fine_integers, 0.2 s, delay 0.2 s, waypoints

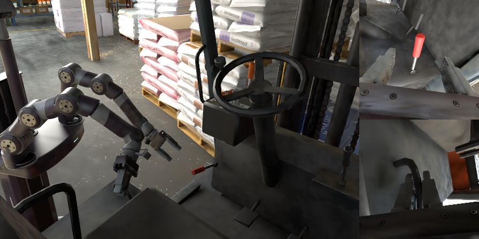R 569 -295 1027, 9 -87 -48, -26 -49 83, 16. L 636 164 900, 82 -18 -54, -54 4 -84, 80. Camera 972 -1035 1744, -22 86 -46, 97 25 1
56851,-29463,102709,20688,-2197,2598,1631,63643,16418,90038,-15390,17666,-10338,7954

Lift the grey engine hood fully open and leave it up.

54432,-32176,113709,22076,-2994,3335,0,63485,16383,90138,-15328,17660,-10402,7902
